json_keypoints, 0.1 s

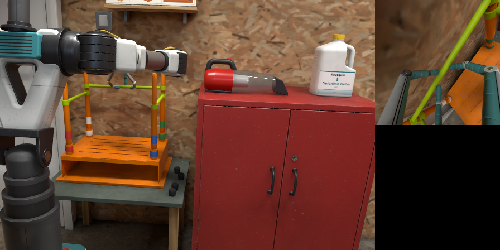R 833 -88 878, 72 0 -69, -69 1 -72, 40, tips 0 0 195, 32 22 187, -33 23 187. Base. Camera -821 -520 1154, 96 6 -28, 7 -100 3
{"arm": {"points": [746.3, -87.5, 961.0, 853.9, -88.5, 899.8, 812.1, -87.6, 856.2], "thumb": [0.0, -0.4, 194.5], "index": [32.5, 21.8, 186.8], "middle": [-33.0, 23.2, 186.9]}, "base": [0.0, 0.0, 0.000]}

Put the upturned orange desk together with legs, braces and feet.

{"arm": {"points": [746.0, -87.9, 946.4, 854.4, -88.9, 886.2, 811.2, -87.9, 840.9], "thumb": [0.0, 10.0, 189.9], "index": [32.2, 17.5, 186.3], "middle": [-32.3, 17.2, 186.3]}}
